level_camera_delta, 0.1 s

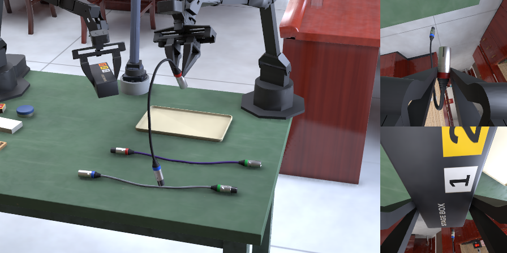R -245 755 1666, 18 90 -40, 95 -6 29, 60. L -25 590 1358, -14 66 -74, 89 -23 -39, 18. Camera 927, 0 48 88, 100 0 0

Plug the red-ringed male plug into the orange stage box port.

R498487493500526499495 L495470526507493525496
